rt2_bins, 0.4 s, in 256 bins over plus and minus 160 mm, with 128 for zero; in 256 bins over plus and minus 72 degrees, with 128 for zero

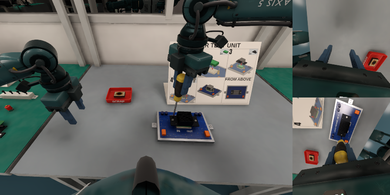R 411 -109 1014, -1 0 -100, -89 -46 1, 29. L 381 245 921, 0 0 -100, 100 -4 0, 56. Base. Head 0 43. Camera 112 0 1249, 73 0 -68, 0 -100 0

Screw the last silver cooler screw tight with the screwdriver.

0 128 129 128 128 128 217 255 128 128 128 128 128 128 125 128 128 128 128 128
